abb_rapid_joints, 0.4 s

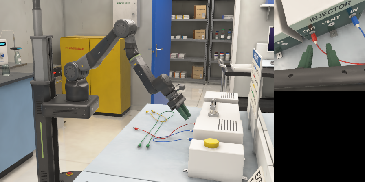R joints 21 59 83 -83 -6 -89, 731 -246 91, 61 -13 -78, -41 -90 -17, 28. Torso joints 481. Base. Camera 637 -1873 598, -10 97 -22, 99 11 1
MoveAbsJ [21.2,59.4,83.1,-82.7,-5.8,-88.8], vmax, fine, tool0;
g_MoveTo 28.3;
Set_torso [480.9];
Set_base [0.0,0.0,0.0];

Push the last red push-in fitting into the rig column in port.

MoveAbsJ [18.2,58.3,83.6,-69.4,1.4,-94.7], vmax, fine, tool0;
